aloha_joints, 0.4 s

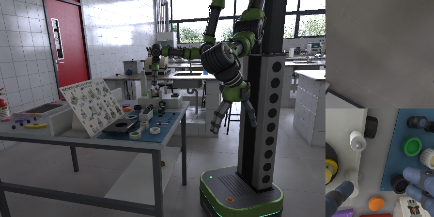R joints 15 5 93 -25 -91 -92, 509 -348 185, 17 21 -96, 21 95 25, 60, tips 0 -40 146, 12 36 147, -12 39 147. L joints 41 33 50 -27 -113 -45, 443 593 175, 0 0 -100, -100 0 0, 126, tips 0 75 145, 12 -74 147, -12 -74 147. Torso joints 819. Base. Camera 840 1204 438, -23 -93 -27, -97 25 -4
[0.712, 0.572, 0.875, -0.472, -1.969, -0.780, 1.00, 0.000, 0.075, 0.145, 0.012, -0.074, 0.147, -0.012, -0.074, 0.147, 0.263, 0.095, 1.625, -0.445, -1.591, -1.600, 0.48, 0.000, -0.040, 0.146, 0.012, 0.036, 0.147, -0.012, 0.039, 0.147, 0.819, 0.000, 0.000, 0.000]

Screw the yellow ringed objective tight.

[0.712, 0.571, 0.875, -0.472, -1.969, -0.780, 1.00, 0.000, 0.075, 0.145, 0.012, -0.074, 0.147, -0.012, -0.074, 0.147, 0.269, 0.105, 1.613, -0.511, -1.502, -1.804, 0.22, 0.000, -0.024, 0.146, 0.012, 0.021, 0.147, -0.012, 0.023, 0.147, 0.819, 0.000, 0.000, 0.000]
